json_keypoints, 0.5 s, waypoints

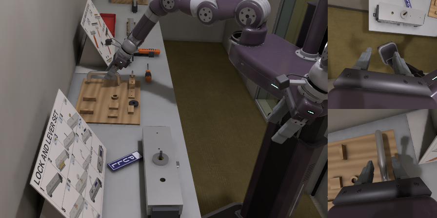R 407 -675 70, 49 -25 -84, -45 -89 1, 50. L 347 252 381, 22 -29 -93, -53 -84 14, 60. Base. Camera 969 685 879, -46 -69 -56, -86 50 8
{"right": {"points": [348.8, -643.9, 170.3, 423.1, -643.2, 69.7, 391.1, -705.9, 70.2]}, "left": {"points": [321.5, 286.5, 493.1, 326.4, 218.7, 386.5, 368.4, 285.6, 375.7]}, "base": [0.0, 0.0, 0.000]}

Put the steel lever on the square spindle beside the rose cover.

{"right": {"points": [346.5, -643.9, 168.3, 424.4, -645.0, 70.4, 392.4, -707.7, 71.1]}, "left": {"points": [321.7, 286.3, 493.1, 326.5, 218.6, 386.5, 368.4, 285.5, 375.7]}}
